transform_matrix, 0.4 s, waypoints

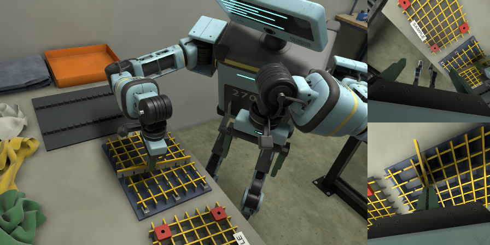R 522 -216 82, 1 -2 -100, -69 -72 0, 3. L 540 59 257, 0 0 -100, 0 -100 0, 110. Base. Camera 1065 76 730, -74 -28 -61, -42 90 10
right matrix: 0.725 -0.689 0.014 0.522 -0.689 -0.725 -0.016 -0.216 0.021 0.002 -1.000 0.082; gripper: 0.003
left matrix: 1.000 0.000 0.000 0.540 0.000 -1.000 0.001 0.059 0.000 -0.001 -1.000 0.257; gripper: 0.110
base: 0.000 0.000 0.000

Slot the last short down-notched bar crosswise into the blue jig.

right matrix: 0.821 -0.570 0.016 0.532 -0.570 -0.821 -0.011 -0.163 0.020 -0.001 -1.000 0.077; gripper: 0.000
left matrix: 1.000 0.000 0.000 0.540 0.000 -1.000 0.000 0.059 0.000 0.000 -1.000 0.257
